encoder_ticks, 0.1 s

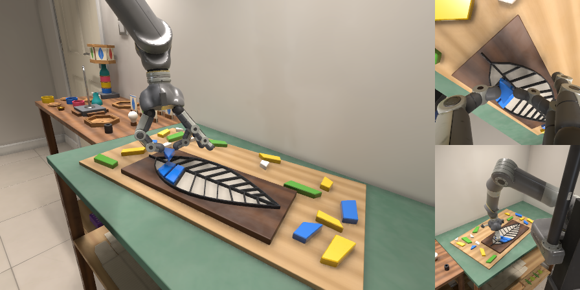R joints -79 62 -38 110 37 36 4, 422 301 75, 9 -21 -97, 100 0 10, 21, tips 0 -24 159, 30 97 176, 0 21 160, -30 107 171. Torso joints 891. Base. Camera 356 -275 339, 31 87 -39, 95 -31 6
1147,2748,1610,3297,2469,2462,2098,21,0,-24,159,30,97,176,0,21,160,-30,107,171,891,0,0,2048

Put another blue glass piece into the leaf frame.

1121,2770,1603,3291,2490,2492,2174,7,0,-11,151,30,97,176,0,1,150,-30,108,171,891,0,0,2048
